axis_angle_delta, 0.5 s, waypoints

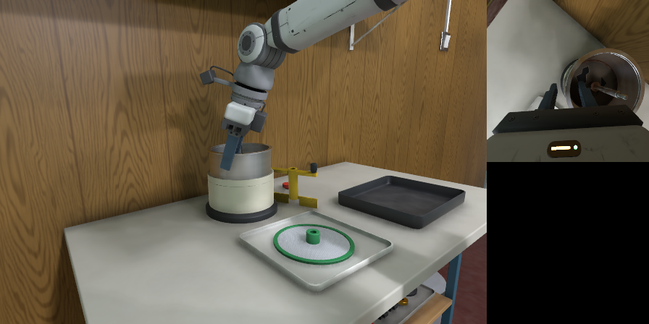R 570 9 134, 33 9 -94, 52 -85 10, 42. Camera 136 413 262, 68 -70 -22, -72 -69 -3

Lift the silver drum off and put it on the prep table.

position: 0.0 0.0 -0.7; gripper: 0.2
